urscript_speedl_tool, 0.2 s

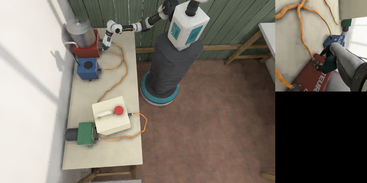R -309 1102 888, -64 77 10, 11 22 -97, 23, tips 15 21 124, 15 73 125, 6 43 74, -10 40 66, -21 40 59. Base. Camera 2021, 2 93 36, 100 -2 0

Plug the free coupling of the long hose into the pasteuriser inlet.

speedl(in_tool([0.042, -0.022, -0.202, 0.01, 0.15, 0.01]), a=5)
rq_move(193)
set_thumb([0.000, 0.000, 0.000])
set_index([0.000, 0.000, 0.000])
set_middle([0.000, 0.000, 0.000])
set_ring([0.000, 0.000, 0.000])
set_little([0.000, 0.000, 0.000])
set_base([0.000, 0.000, 0.00])
